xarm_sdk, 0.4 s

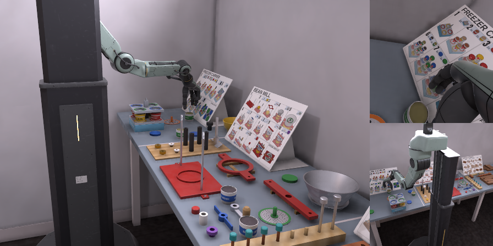R 269 -655 98, 0 1 -100, 66 -75 -1, 88, tips 19 3 149, 30 110 150, 8 110 150, -13 48 80. Base. Camera -1629 60 600, 90 -33 -29, -34 -94 2
arm.set_servo_cartesian([269.4, -655.1, 97.5, -179.5, -0.2, 41.0])
arm.set_gripper_position(649)
arm.move_thumb(19.4, 2.6, 148.8)
arm.move_index(30.5, 109.6, 150.3)
arm.move_middle(8.4, 109.6, 149.7)
arm.move_ring(-13.3, 48.4, 79.8)
base.move(0.0, 0.0, 0.0)

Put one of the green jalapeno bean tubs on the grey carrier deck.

arm.set_servo_cartesian([269.8, -654.3, 89.0, -180.0, 0.1, 41.5])
arm.set_gripper_position(652)
arm.move_thumb(19.5, 2.7, 148.9)
arm.move_index(30.4, 109.7, 150.3)
arm.move_middle(8.4, 110.0, 149.8)
arm.move_ring(-13.3, 48.3, 79.9)
base.move(0.1, 0.0, 0.0)
